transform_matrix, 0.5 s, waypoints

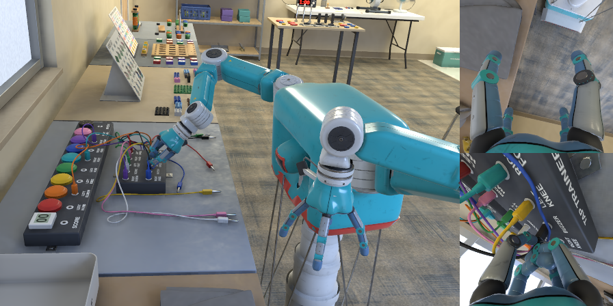R 503 -251 859, 72 5 -69, -8 100 -1, 3, tips 0 -7 120, -12 0 96, 0 9 120, 18 0 75. L 233 458 1025, 0 0 -100, -50 -87 0, 126, tips 0 73 123, 73 0 123, 0 -73 123, -73 0 123. Base. Camera 577 1105 1506, -22 -89 -41, -98 21 6
right matrix: -0.686 -0.076 0.724 0.503 -0.057 0.997 0.051 -0.251 -0.726 -0.006 -0.688 0.859; gripper: 0.003; thumb: 0.000 -0.007 0.120; index: -0.012 0.000 0.096; middle: 0.000 0.009 0.120; ring: 0.018 0.000 0.075
left matrix: 0.865 -0.502 -0.002 0.233 -0.502 -0.865 -0.001 0.458 -0.001 0.002 -1.000 1.025; gripper: 0.126; thumb: 0.000 0.073 0.123; index: 0.073 0.000 0.123; middle: 0.000 -0.073 0.123; ring: -0.073 0.000 0.123
base: 0.000 0.000 0.000

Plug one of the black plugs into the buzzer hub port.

right matrix: -0.697 -0.077 0.713 0.501 -0.059 0.997 0.051 -0.251 -0.715 -0.006 -0.699 0.852; gripper: 0.030; thumb: 0.000 -0.029 0.120; index: -0.018 0.000 0.084; middle: 0.000 0.015 0.123; ring: 0.017 0.000 0.080
left matrix: 0.865 -0.502 -0.003 0.234 -0.502 -0.865 -0.001 0.458 -0.002 0.002 -1.000 1.025
